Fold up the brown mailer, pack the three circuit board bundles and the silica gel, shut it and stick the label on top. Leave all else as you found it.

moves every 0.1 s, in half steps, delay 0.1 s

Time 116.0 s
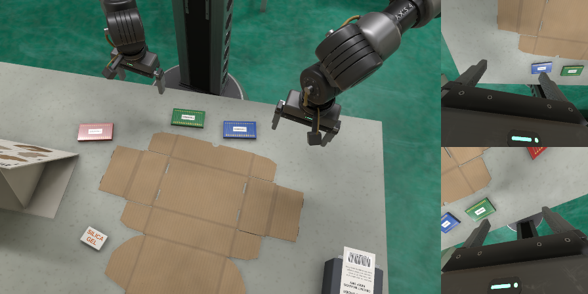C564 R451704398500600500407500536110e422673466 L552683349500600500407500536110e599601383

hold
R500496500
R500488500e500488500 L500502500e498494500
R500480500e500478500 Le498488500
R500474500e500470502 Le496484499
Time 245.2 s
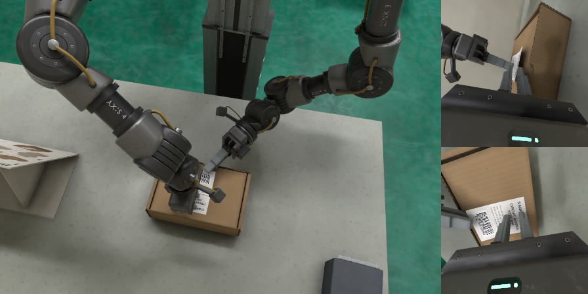C564 R490715317513599497479500402020e438611345 L497711336432515429504598517011e593664382

R500510500
L502500501
L518494514
L534490531
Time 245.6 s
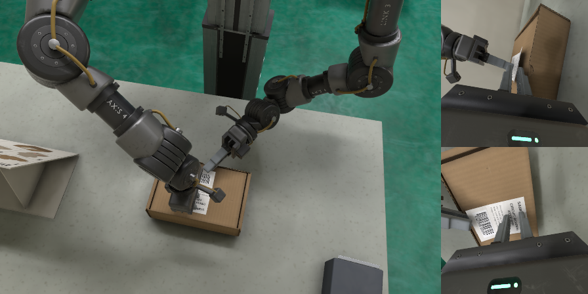C564 R490715317513599497479500402019e438611345 L497711336431515429504598517011e595664383

L546486546
R500508502 L554482553
R501490506 L556474554e554486520
R505474519 L556464554498500500540
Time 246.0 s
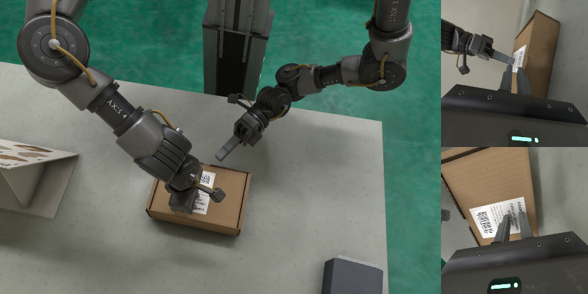C564 R490715317513599497479500402019e438611345 L506708346431515429504598518011e603663387

R513474554 L555436557498500500540
R519488586 L550416554498500500540
R512510569 L531440534500500502540
R506526532 L511478512500500502530
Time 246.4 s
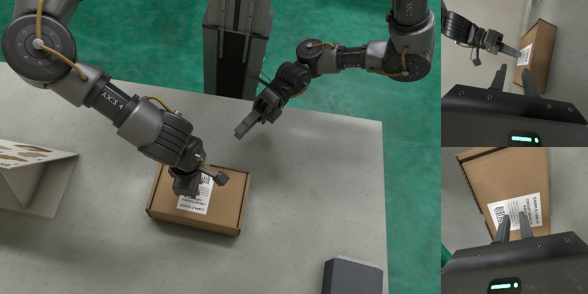C564 R492711327514599497479500402020e433610346 L518696357431516429504598517040e617657391

R501528506
R500522498
hold
R499502502
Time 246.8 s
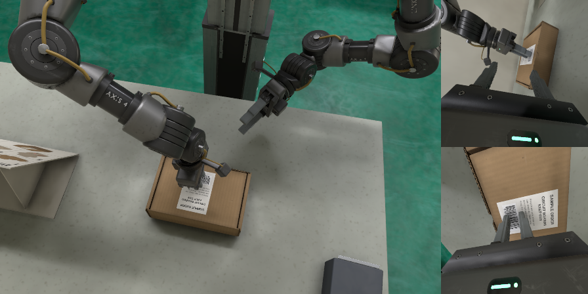C564 R493715331514599497479500402019e433614347 L519693359431515429504598518070e619656392

R499476502499500496500e486482493
R494446501498500492500
R467432502498500490500
R436438509499500488540
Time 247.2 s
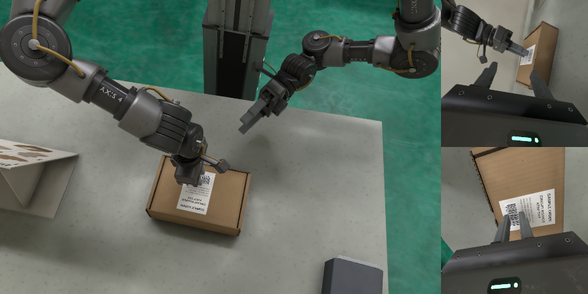C564 R492708332517598496479499402020e425608346 L519693359431515429503598518070e619657392

R411458515499498486540
R399474516499498486540
R397484515499500488539e384478555
R400486514497500488500e395478560
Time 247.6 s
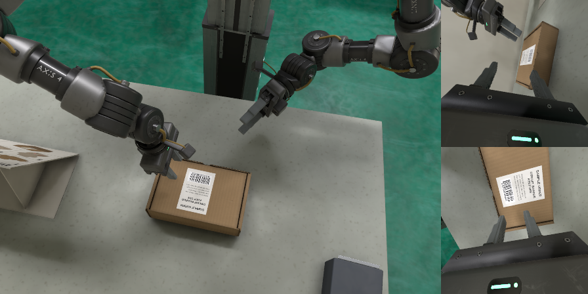C564 R473699334527596495480500402052e399603355 L519693359431515429504598517070e619657392

R415488512497500488500e411482558
R437492511498500490500
R465496506
R488498501
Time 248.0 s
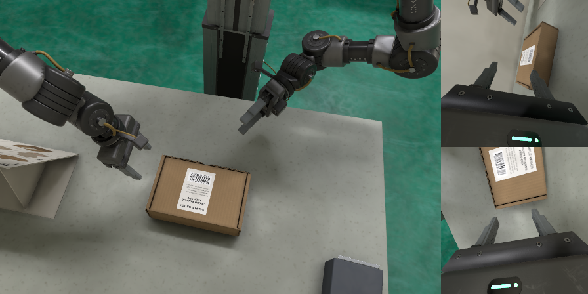C564 R457697336533594493480500402070e386600364 L519693359431515429504598517070e619657392

hold
hold
hold
hold
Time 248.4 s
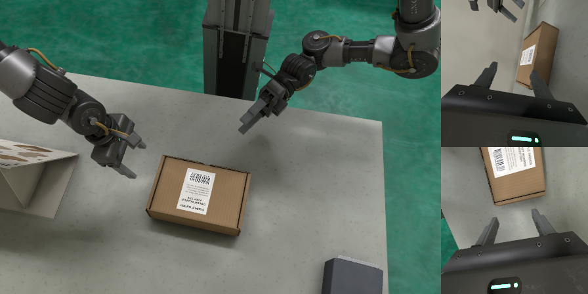C564 R456697336534594493480500402070e385600365 L519693359431515429503598518070e619657392

hold
hold
hold
hold
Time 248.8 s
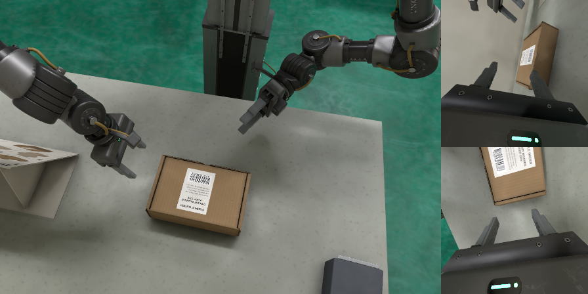C564 R456697336534594493480500402070e385600365 L519693359431515429504598517070e619657392

hold
hold
hold
hold
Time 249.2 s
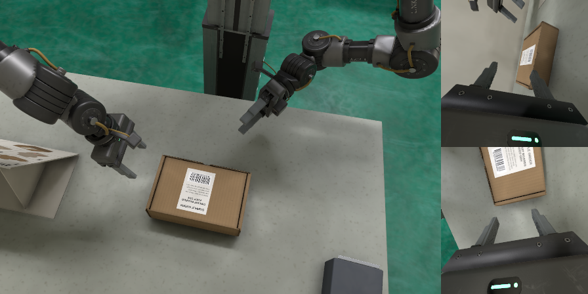C564 R456697336533594493480500402070e385600365 L519693359431515429504598517070e619657392

hold
hold
hold
hold
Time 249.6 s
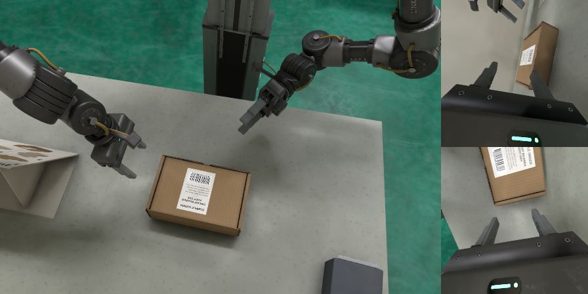C564 R456697336533594493480500402070e385600365 L519693359431515429504598517070e619657392

done
